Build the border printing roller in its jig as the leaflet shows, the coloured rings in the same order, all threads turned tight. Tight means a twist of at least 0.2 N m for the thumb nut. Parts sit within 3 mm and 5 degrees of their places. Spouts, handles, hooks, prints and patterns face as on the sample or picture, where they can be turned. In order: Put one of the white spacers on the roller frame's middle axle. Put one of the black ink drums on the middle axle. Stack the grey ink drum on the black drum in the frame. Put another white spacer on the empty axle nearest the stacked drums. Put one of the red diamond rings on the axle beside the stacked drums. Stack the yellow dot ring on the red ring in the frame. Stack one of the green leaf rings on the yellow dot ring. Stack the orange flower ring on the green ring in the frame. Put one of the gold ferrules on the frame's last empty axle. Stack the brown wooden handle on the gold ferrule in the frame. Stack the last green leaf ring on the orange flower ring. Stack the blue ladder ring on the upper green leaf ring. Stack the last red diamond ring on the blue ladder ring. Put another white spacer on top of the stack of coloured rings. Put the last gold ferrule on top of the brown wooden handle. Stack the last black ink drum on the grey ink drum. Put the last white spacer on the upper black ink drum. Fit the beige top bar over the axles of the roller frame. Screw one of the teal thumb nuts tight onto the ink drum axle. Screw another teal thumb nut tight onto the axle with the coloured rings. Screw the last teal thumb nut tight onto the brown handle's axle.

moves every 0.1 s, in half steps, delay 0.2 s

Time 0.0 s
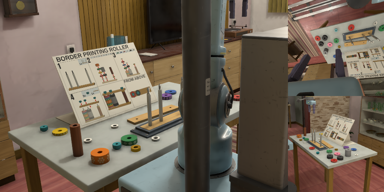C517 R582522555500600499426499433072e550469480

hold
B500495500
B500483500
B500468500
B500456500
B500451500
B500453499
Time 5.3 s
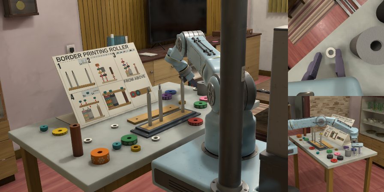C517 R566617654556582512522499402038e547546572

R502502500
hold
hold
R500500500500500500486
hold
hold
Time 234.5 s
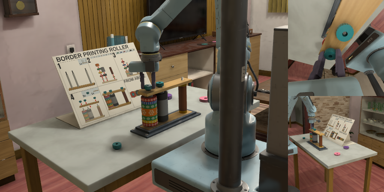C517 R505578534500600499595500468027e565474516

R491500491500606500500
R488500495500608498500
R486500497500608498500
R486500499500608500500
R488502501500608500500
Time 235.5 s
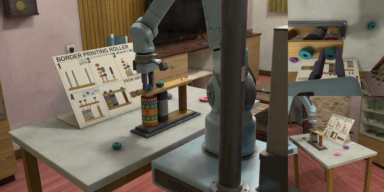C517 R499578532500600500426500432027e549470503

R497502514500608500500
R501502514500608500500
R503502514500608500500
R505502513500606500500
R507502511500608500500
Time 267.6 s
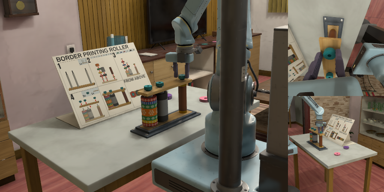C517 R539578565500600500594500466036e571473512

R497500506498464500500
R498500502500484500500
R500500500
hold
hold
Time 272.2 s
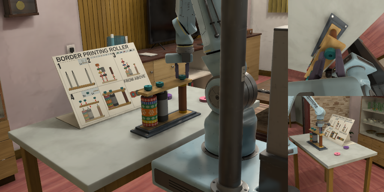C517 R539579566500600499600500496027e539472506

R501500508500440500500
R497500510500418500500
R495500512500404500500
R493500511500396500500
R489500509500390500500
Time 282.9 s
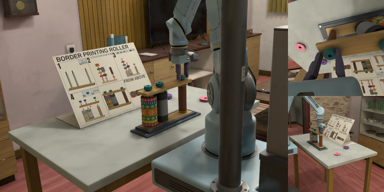C517 R533579564500600499419499441035e555471509

R499500512500600500500
R501500512500602500500
R503500512500602500500
R503500510500594500500
R505500509500586500500e494502503
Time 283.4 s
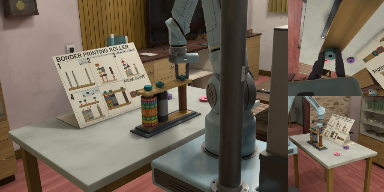C517 R532579567500600500404500529028e550472510

R503500506500568500500
R503500506500552500500
R504500504500550500500
R504500502500550500500
R504500502500548500500
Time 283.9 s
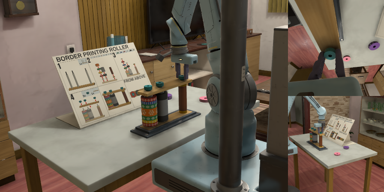C517 R534579569500600500438500579028e548472510

R506500503500548500500
R506500503500548500500
R506500503500546500500
R504500502500542500500
R504500500500538500500
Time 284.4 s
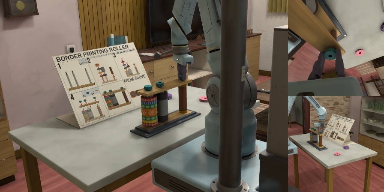C517 R535579569500600499478501598027e546472510

R502500500500526500500
hold
hold
hold
hold
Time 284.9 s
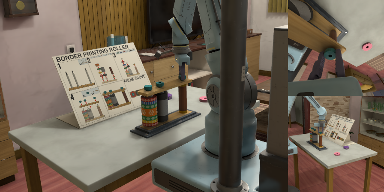C517 R536579569500600499495501600028e545472510

R502500500500518500500
R504500500500534500500
R504500498500544500500
R504500498500548500500
R506500499500550500500
R506500499500548500500
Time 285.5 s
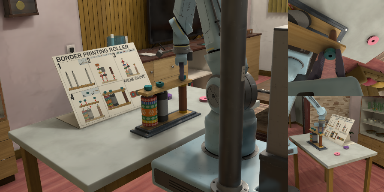C517 R536579569501600499525500597028e544472510

R504500498500542500500
R504500498500540500500
R502500498500526500500
hold
hold
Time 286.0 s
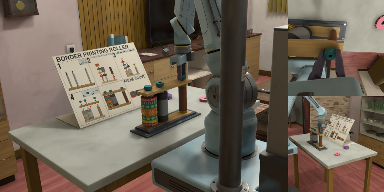C517 R538579569501600499556500583028e542472509

hold
hold
R500500498500502500514
hold
hold
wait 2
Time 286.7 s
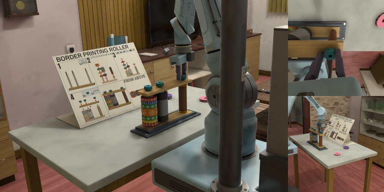C517 R538579569501600499557500582042e542472509

hold
R504500504
R505496509
R505480507
R504462502
R500442500
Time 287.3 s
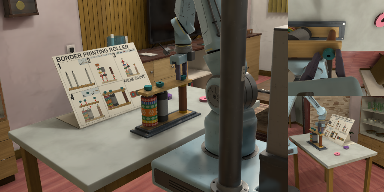C517 R539577570501600499557500582042e543472509

R500428502
R500424500
R500428500
R500446500
R500466500
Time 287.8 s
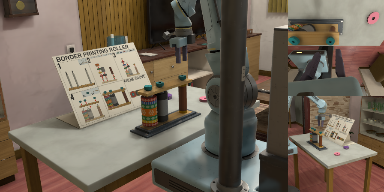C517 R539558570500600499557500582042e548468499

R500484500
R500496500
hold
hold
R500500500500500500530
hold
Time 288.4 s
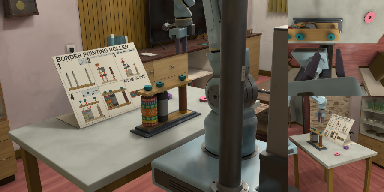C517 R539554570501600499557500582042e549468497

hold
hold
hold
hold
hold
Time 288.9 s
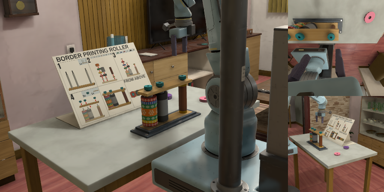C517 R539554570501600499557500582072e549468497

hold
hold
hold
hold
hold
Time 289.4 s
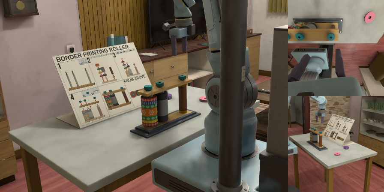C517 R539554570501600499557500582072e549468497

hold
hold
hold
hold
hold
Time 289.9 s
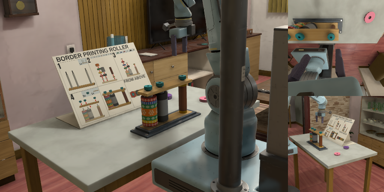C517 R539554570501600499557500582072e549468497

done
